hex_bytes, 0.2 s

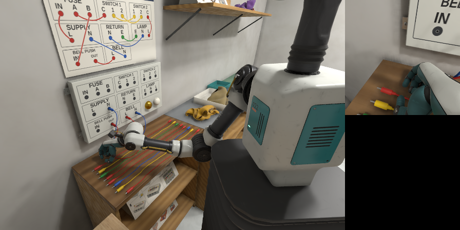R -331 581 627, -36 84 -41, -78 -3 62, 10, tips 17 29 106, 17 64 108, 6 43 74, -10 40 66, -21 39 60. Base. Camera 1404, 0 47 88, 100 0 0

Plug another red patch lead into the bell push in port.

7F87FC7FA8007EE7FBE4D800800800800800800800800800800800800800800800800800800
